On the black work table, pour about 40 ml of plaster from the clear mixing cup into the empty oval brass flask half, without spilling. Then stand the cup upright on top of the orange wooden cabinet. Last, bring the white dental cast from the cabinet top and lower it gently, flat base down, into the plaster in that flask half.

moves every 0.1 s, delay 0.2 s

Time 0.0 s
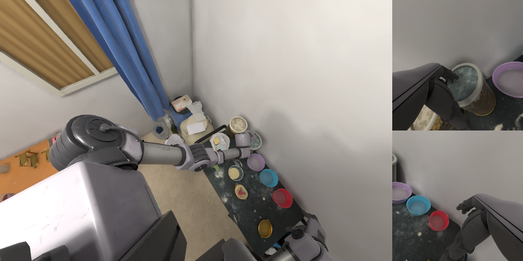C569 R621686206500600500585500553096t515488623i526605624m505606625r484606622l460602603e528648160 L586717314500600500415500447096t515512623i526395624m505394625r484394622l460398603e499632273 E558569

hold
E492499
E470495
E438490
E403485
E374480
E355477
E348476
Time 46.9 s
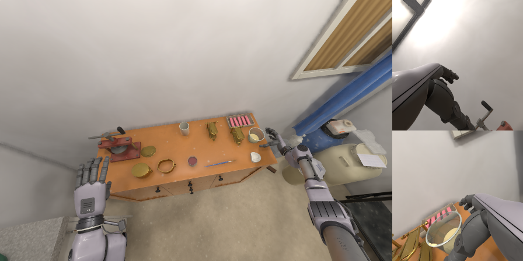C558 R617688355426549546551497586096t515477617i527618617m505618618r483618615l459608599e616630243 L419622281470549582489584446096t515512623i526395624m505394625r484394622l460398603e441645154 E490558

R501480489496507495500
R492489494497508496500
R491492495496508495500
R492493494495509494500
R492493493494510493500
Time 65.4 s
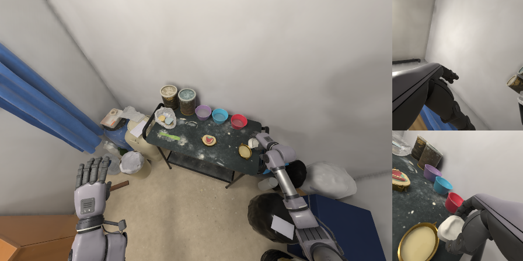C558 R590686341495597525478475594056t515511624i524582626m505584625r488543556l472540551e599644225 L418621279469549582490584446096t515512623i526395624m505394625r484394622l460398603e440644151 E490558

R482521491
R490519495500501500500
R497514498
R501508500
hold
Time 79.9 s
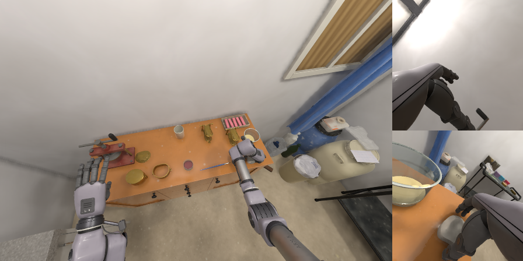C558 R591707326500600499600500502083t515498624i525596626m505596625r489540565l473538559e562649244 L416622277469549582490584446096t515512623i526395624m505394625r484394622l460398603e439644150 E490558

R500486500
R500474500
R500462500
R500453501
R501448501
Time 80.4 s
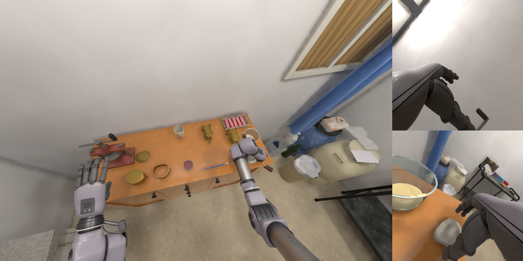C558 R591697326500600500600500502083t515498624i525596626m505596625r489540566l473538559e563649243 L416622277469549582490584446096t515512623i526395624m505394625r484394622l460398603e439644150 E490558

R503450502503497501500
R505459504508493501500
R509475505511490501500
R510488507513488502500
R511498508513487502500
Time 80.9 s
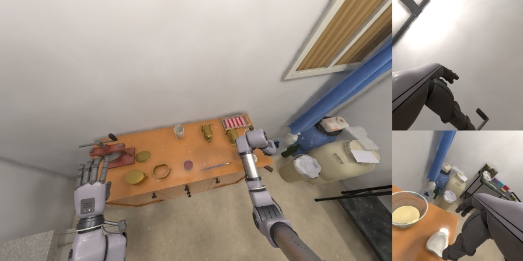C558 R593675328498600509599501511083t515498624i525596626m505596625r489540566l473538559e569649242 L416622277469549582490584446096t515512623i526395624m505394625r484394622l460398603e439645150 E490558

R510500508514486503500
R510500508514486504500
R511500508514487504500
R512500508514487505500
R511501508513487506500
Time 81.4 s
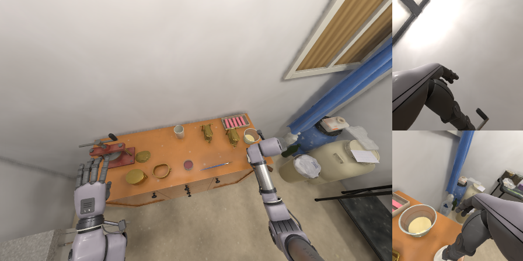C558 R598674333488594531594501534083t515498624i525596626m505596625r489540566l473538559e584650230 L416622277469549582490584446096t515512623i526395624m505394625r484394622l460398603e439644150 E490558

R511501508513486506500
R512501509512486506500
R512501509512486507500
R512501509512487508500
R512501509511487509500
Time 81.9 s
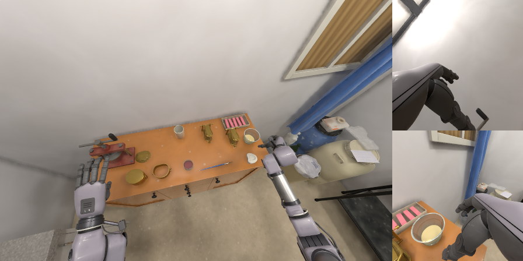C558 R603674338469584545582500557083t515498624i525596626m505596625r489540566l473538559e604643220 L416622277469549582490584446096t515512623i526395624m505394625r484394622l460398603e439644150 E490558

R512502509511486509500
R513504510510486510500
R513508509510486510500
R512510509508488510500
R511511508507490508500
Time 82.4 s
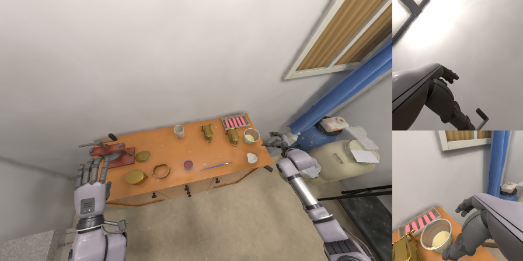C558 R607675343444567548566501576083t515498624i525596626m505596625r489540566l473538559e616634220 L416622277469549582490584446096t515512623i526395624m505394625r484394622l460398603e439644150 E490558

R509510508506492507500
R508511507505492507500
R508510506504492507500
R507509506504492506500
R505507505504493505500
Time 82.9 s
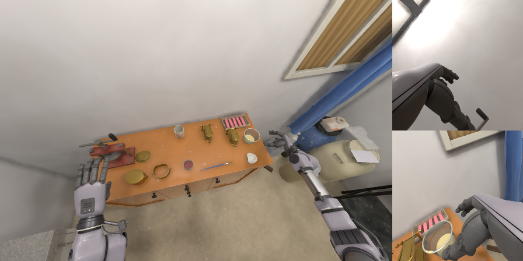C558 R611680347428554544553501585083t515498624i525596626m505596625r489540566l473538559e619629228 L416622277469549582490584446096t515512623i526395624m505394625r484394622l460398603e439644150 E490558

R503506504503494505500
R502503503502496503500
hold
hold
hold
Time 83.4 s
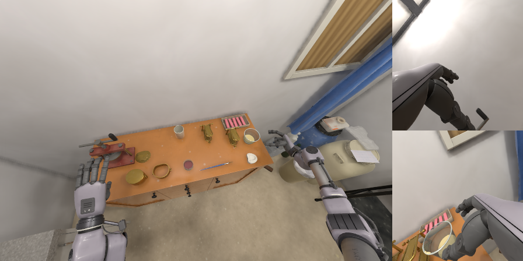C558 R613682349421547540545500589083t515498624i525596626m505596625r489540566l473538559e618627237 L416622277469549582490584446096t515512623i526395624m505394625r484394622l460398603e439645150 E490558

hold
hold
Rt500498500i500503499m500501500
Rt500488498i502515495m500509498r500500509l500499503
Rt500477492i502523489m500521492r499515534l500502520
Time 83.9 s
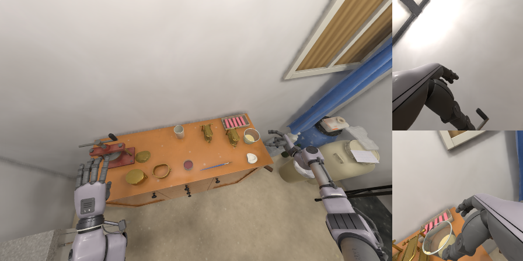C558 R613682349421547540545500589084t515497624i525596625m505596625r489540566l473538559e618627237 L416622277469549582490584446096t515512623i526395624m505394625r484394622l460398603e439645150 E490558

Rt501471486i503529483m500529486r496557546l495530543
Rt501476485i502520487m500526484r493585529l485573532
Rt501486489i502514489l482584502
Rt500494494m500509493r496539491l487560479
Rr498515492
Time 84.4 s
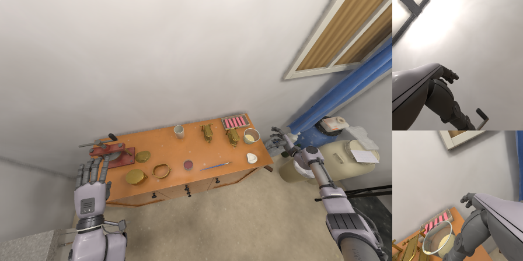C558 R613682349421547540545500589096t515464609i529629608m505629609r483616612l460601601e618627237 L416622277469549582490584446096t515512623i526395624m505394625r484394622l460398603e439644150 E490558

Ri500499501m500500501r500505498l499502498
R496503502t500503502i499495505m500495505r500498504l502494508
R491507504t500507505i499491508m500491508r501492508l502492510
R484513508t500508508i499489509m500489509r501495504l501495505
R479518511t500505505i499494504m500494504r501494504l501497503
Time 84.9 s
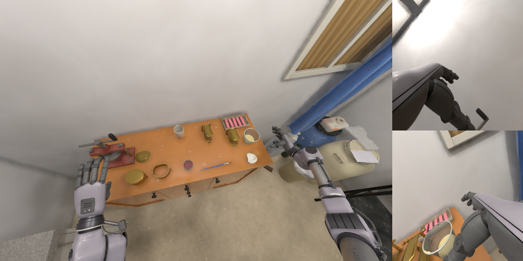C558 R611683349421547540545500589096t515465608i528627610m505628611r482626609l457618590e617628237 L416622277469549582490584446096t515512623i526395624m505394625r484394622l460398603e439645150 E490558

R474521513t499503504i499496503m500495503l500498502
R473521513t499503502i500499500m500499500
R475519512t499505503i500498502m500498501
R478516510t500500501i500499501m500499501
R482512507t500502501i500501500m500500501
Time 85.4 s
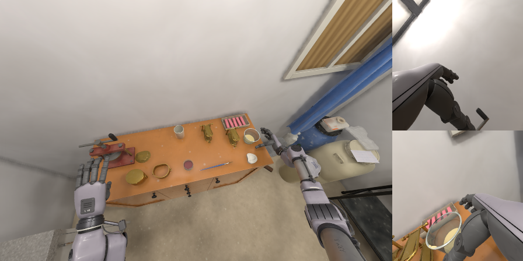C558 R599693355421547540545500589096t515472616i528620615m505621616r482620613l458614594e605634245 L416622277468549582490584446096t515512623i526395624m505394625r484394622l460398603e439645150 E490558

R485509505t500507503i500497501m500498501
R491505503t500497498i500500501m500500501
Ri500500501
Ri500501500m500501500
hold
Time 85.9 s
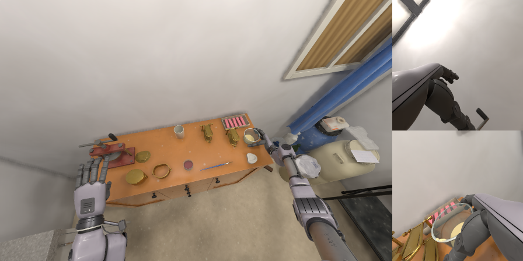C558 R593697358421547540545500589096t515475617i527619616m505620617r482620613l458614594e600636249 L416622277469549582490584446096t515512623i526395624m505394625r484394622l460398603e439645150 E490558

Rt500498499i500498502m500497503r500497503
Rt500503502i500496502m500494503r501493503l501495504
Rt501511505i499492503m500491502r501492503l501496504
Ri499492504m500491503r501492503
Rt502515506m500497503r501492503l501497502
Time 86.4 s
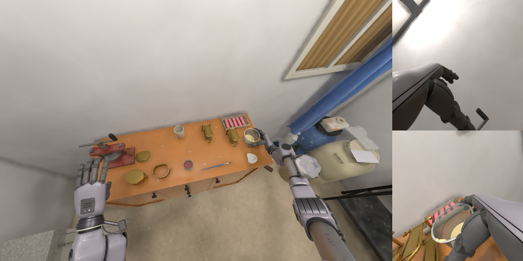C558 R593697358421547540545500589096t515477618i527615619m505614620r483614616l458611597e600636248 L416622277469549582490584446096t515512623i526395624m505394625r484394622l460398603e439644150 E490558

Rt502518506i500496502m500497503r501492502l501495504
Rt502516505i499492503m500497503r501491502l501495504
Rt502518504i499492503m500495502r501493502l501495503
Rt503520503m500494502r501494502l501495503
Rt503520503i499491503m500494502r501494502l501494503
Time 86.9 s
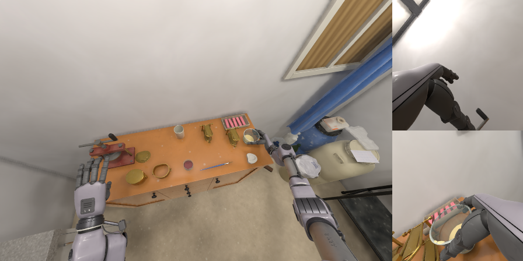C558 R593697358421547540545500589096t518497626i526608622m505608624r484601620l460602603e600636248 L416622277469549582490584446096t515512623i526395624m505394625r484394622l460398603e439644150 E490558

Rt502517502i499489503m500494502r501494502l501494503
Rt501514502i499487504m500494502r501494501l501496502
Rt501515502i499491503m500493502r501493501l501497501
Rt501516502i499492502m500494501l501497501
hold
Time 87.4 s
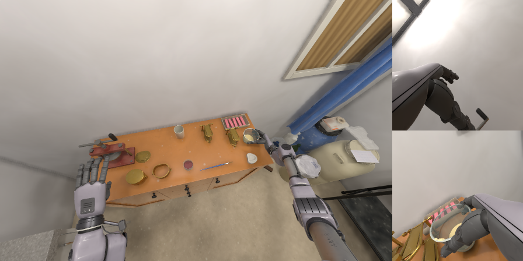C558 R593697358421547540545500589090t519501627i526608622m505603627r485595622l462595607e600636248 L416622277469549582490584446096t515512623i526395624m505394625r484394622l460398603e439644150 E490558

hold
hold
hold
R500495500
R501486500
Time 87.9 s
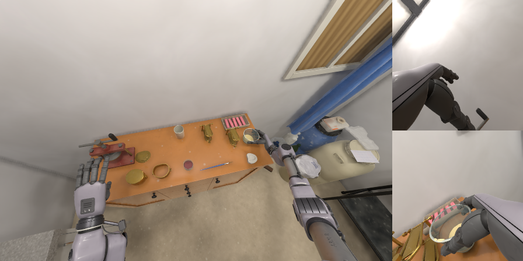C558 R593697358421547540545500589088t519502627i526607622m505602627r485594622l462593607e600636248 L416622277469549582490584446096t515512623i526395624m505394625r484394622l460398603e439644150 E490558

R501474500
R501463500
R499455496500498500500
R496451490501496500500
R492458479501492501500
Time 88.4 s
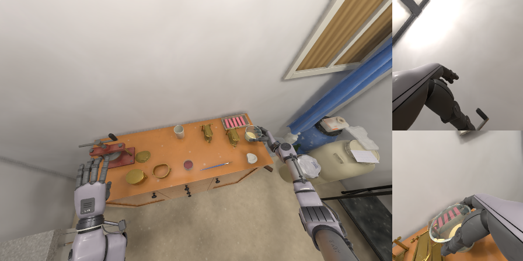C558 R593683357421547539545500590088t519502627i526607622m505602627r485594622l462593607e606636239 L416622277469549582490584446096t515512623i526395624m505394625r484394622l460398603e439644150 E490558

R488467468500487501500
R485480460500484501500
R483488456500482501500
R482494454500481501500
R482495454500481500500
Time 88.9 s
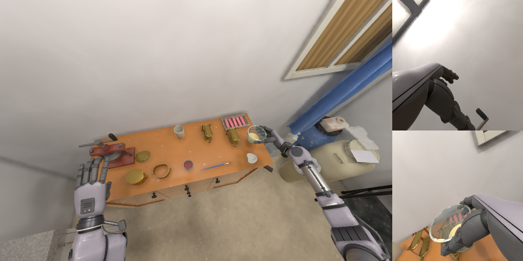C558 R586668339415547521524500597088t519502627i526607622m505602627r485594622l462593607e623626226 L416622277469549582490584446096t515512623i526395624m505394625r484394622l460398603e439644150 E490558

R482494454501481500500
R482494453500481501500
R484495457500482501500
R485496461500484500500
R489496471500488500500
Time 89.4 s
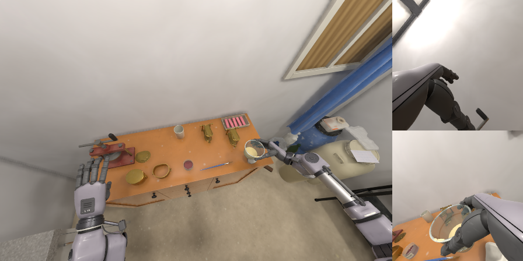C558 R577666314412548493492500600088t519502627i526607622m505602627r485594622l462593607e634611221 L416622277469549582490584446096t515512623i526395624m505394625r484394622l460398603e439644150 E490558

R493497479500491501500
R496498489500494501500
hold
R500499500
hold
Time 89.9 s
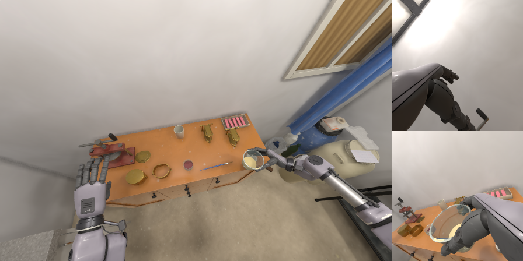C558 R573665304414547480477500597088t519502627i526607622m505602627r485594622l462593607e637606220 L416622277469549582490584446096t515512623i526395624m505394625r484394622l460398603e439644150 E490558

hold
B501498498
B502492494
B504484489
B505476484
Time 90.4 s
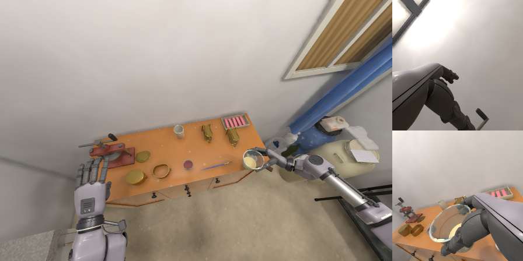C558 R575665304414547481478500598088t519502627i526607622m505602627r485594622l462593607e638606220 L417621278469549582489584446096t515512623i526395624m505394625r484394622l460398603e440644151 E490558

B507469478
B509462473
B510455468
B511450465
B512445461
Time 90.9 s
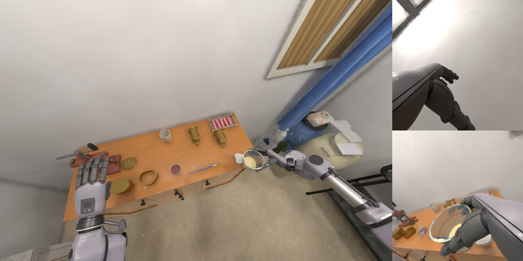C558 R582663305413547484481500598088t519502627i526607622m505602627r485594622l462593607e643605218 L424620284472549583488584447096t515512623i526395624m505394625r484394622l460398603e442643156 E490558

B513439457
B514434454
B515431452
B515430451
B515428449
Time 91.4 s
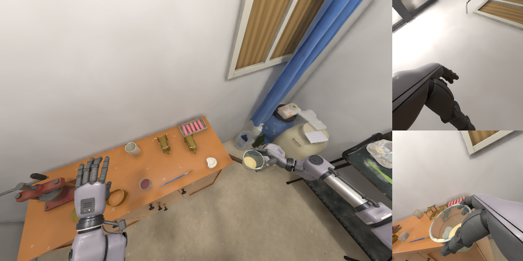C558 R588662310413547484482500598088t519502627i526607622m505602627r485594622l462593607e647604223 L429620290472549583488584447096t515512623i526395624m505394625r484394622l460398603e446642162 E490558

B514427448
B514427448
B515426448
B515427449
B515430451
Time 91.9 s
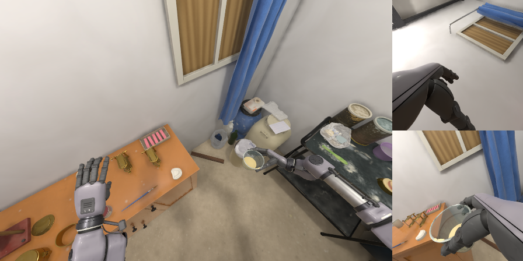C558 R586664306413547484482500598088t519502627i526607622m505602627r485594622l462593607e645606219 L427621286472549583487584447096t515512623i526395624m505394625r484394622l460398603e444644158 E490558

B514433453
B513439457
B512443460
B511449464
B510453467
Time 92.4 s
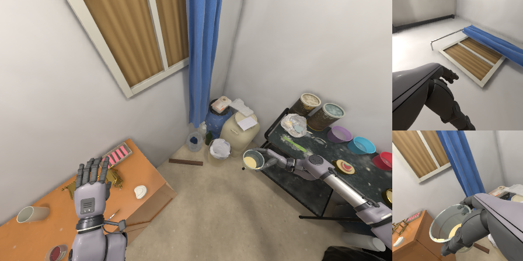C558 R581666311413547484481500598088t519502627i526607622m505602627r485594622l462593607e641607225 L423623290471549583488584447096t515512623i526395624m505394625r484394622l460398603e441646162 E490558

B509460471
B508467476
B506475482
B505481487
B503490493
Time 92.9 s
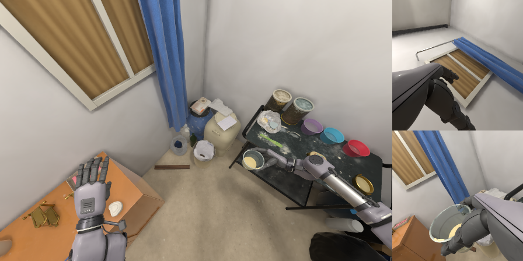C558 R580668306413547483481500598088t519502627i526607622m505602627r485594622l462593607e640609220 L421625285471549583488584447096t515512623i526395624m505394625r484394622l460398603e440648157 E490558

B502496497
B504497496
B510493491
B517488485
B524483480
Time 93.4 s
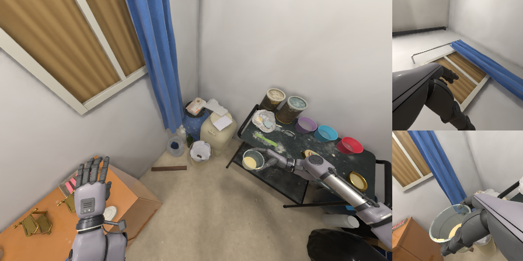C558 R573662302414547482480500598088t519502627i526607622m505602627r485594622l462593607e635603217 L415619278470549582489584446096t515512623i526395624m505394625r484394622l460398603e436642151 E490558

B530478475
B536474470
B540471466
B545467462
B548464459
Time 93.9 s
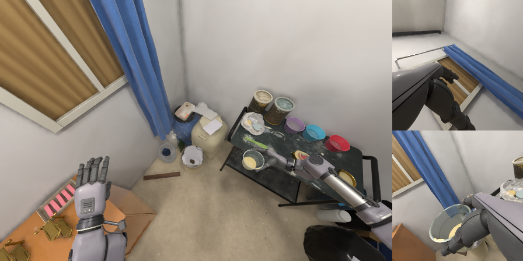C558 R580664310413547484482500598088t519502627i526607622m505602627r485594622l462593607e640605224 L422621289472549583488584447096t515512623i526395624m505394625r484394622l460398603e440644161 E490558

B552461456
B555459453
B557457451
B558456450
B559455449
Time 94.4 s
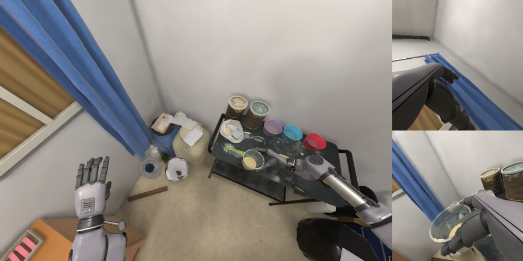C558 R581666313413547484482500598088t519502627i526607622m505602627r485594622l462593607e640607226 L422623293472549583487584447096t515512623i526395624m505394625r484394622l460398603e440646165 E490558

B559456449
B560455448
B560455449
B557457452
B555459453
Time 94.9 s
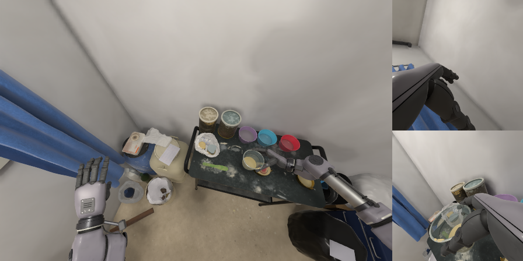C558 R584665310413547485482500598088t519502627i526607622m505602627r485594622l462593607e643607223 L425622291473548583487584447096t515512623i526395624m505394625r484394622l460398603e442645162 E490558

B551461455
B547465460
B543468463
B539471467
B534475471
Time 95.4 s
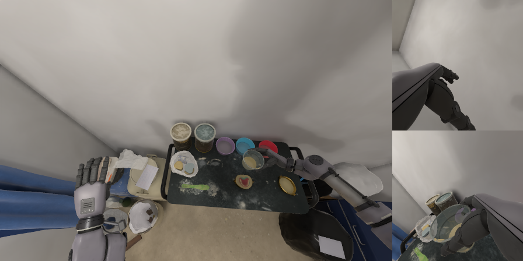C557 R579665310413547484481500598088t519502627i526607622m505602627r485594622l462593607e639606224 L420622289472549583488584447096t515512623i526395624m505394625r484394622l460398603e438645161 E490558

B529480476
B522485481
B516489486
B510493492
hold
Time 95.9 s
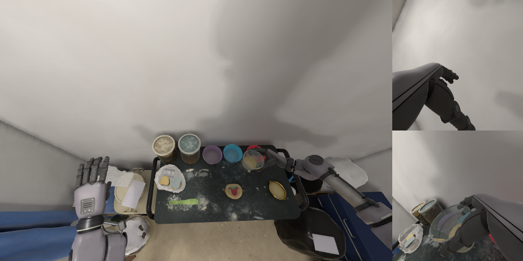C558 R579664307414547483480500598088t519502627i526607622m505602627r485594622l462593607e640606221 L421621284471549582488584447096t515512623i526395624m505394625r484394622l460398603e441644156 E490558

hold
hold
hold
hold
hold
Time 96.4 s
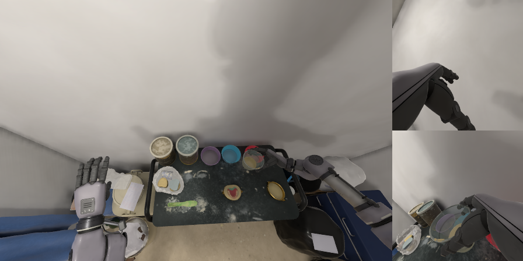C559 R577668304414547480478500597088t519502627i526607622m505602627r485594622l462593607e640609220 L420625277469549582490584446096t515512623i526395624m505394625r484394622l460398603e443648150 E490558

R503502494500498500500
R506504486500497500500
R510508477500494500500
R512512470500492500500
R514518466500491500500
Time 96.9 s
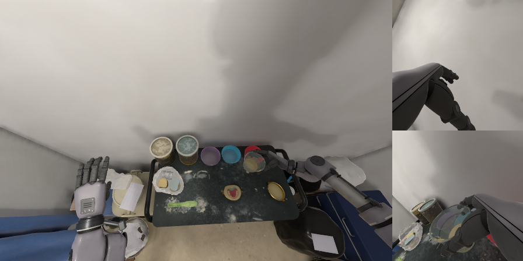C558 R574665302415547477473500596088t519502627i526607622m505602627r485594622l462593607e636602223 L414620281469549582490584446096t515512623i526395624m505394625r484394622l460398603e437643153 E490558

R514524465500491500500
R512534472500493500500
R507541482500495500500
R503542492
R500537498
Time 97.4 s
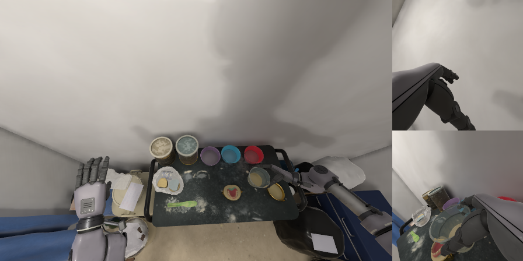C559 R586684283419547466461499592088t519502627i526607622m505602627r485594622l462593607e638615214 L420625277469549582490584446096t515512623i526395624m505394625r484394622l460398603e442648150 E490558

R500527501
R500519501
R500510500
hold
hold
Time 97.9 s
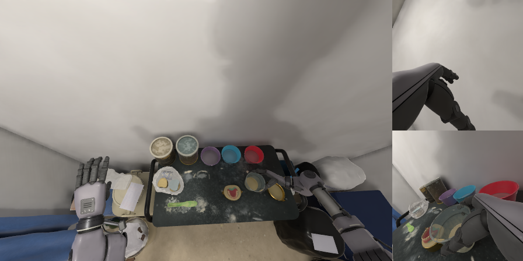C558 R580693286419547465461500592088t519502627i526607622m505602627r485594622l462593607e623623217 L414620281469549582490584446096t515512623i526395624m505394625r484394622l460398603e437643153 E490558

hold
hold
R500501500
R501503501
R501505501
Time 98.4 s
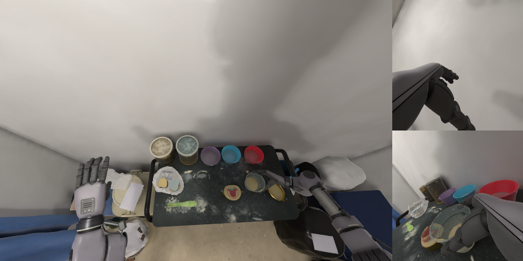C558 R580693286419548465461500592088t519502627i526607622m505602627r485594622l462593607e623623217 L414620281469549582490584446096t515512623i526395624m505394625r484394622l460398603e437643153 E490558

R500505501
R500506500500500499500
R500506500
R501506500
R500499500
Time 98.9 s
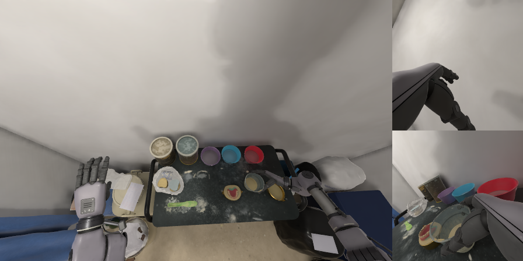C558 R580696286420548465461500592088t519502627i526607622m505602627r485594622l462593607e621626218 L414620281469549582490584446096t515512623i526395624m505394625r484394622l460398603e437643153 E490558

Rl501497501
hold
hold
Rl500498501
hold
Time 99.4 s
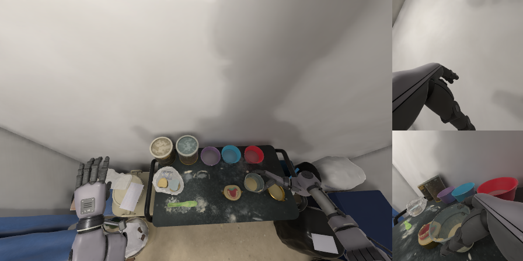C559 R586700283420548466461500592087t520502627i526607622m505602627r485594622l463590608e627630214 L420625277469549582490584446096t515512623i526395624m505394625r484394622l460398603e442648150 E490558

hold
hold
Rl499503499
R500500500t500506501i500497501m500498500r500498500l500502499
Rt500499500i500501500m500501500r500501500l500499500
